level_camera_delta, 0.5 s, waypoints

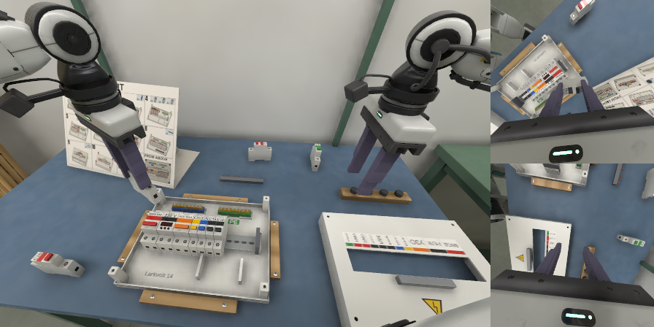R 250 310 299, 0 100 0, 9 0 100, 55. L -234 302 296, -3 100 1, -82 -3 58, 44. Base. Camera 473, 0 67 75, 100 0 0

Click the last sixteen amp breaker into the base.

R500500500499500500500 L590500480500405502490 B500500500
